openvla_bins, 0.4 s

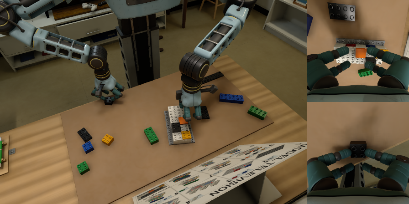R -192 -17 910, 5 66 75, -99 -6 12, 24, tips 19 -20 109, 19 20 109, -19 16 109, -19 -16 109. L 128 43 763, 4 67 74, 14 73 -67, 33, tips 19 25 110, 19 -24 109, -19 -24 110, -19 24 109. Base. Camera 682, -5 -66 -75

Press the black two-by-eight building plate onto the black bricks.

128 124 123 128 128 128 12 128 131 126 128 124 126 128 127 126 128 129 126 171 73 183 128 114 110 78 128 128 128 128 128 128 128 128 128 128 128 128 128 128 128
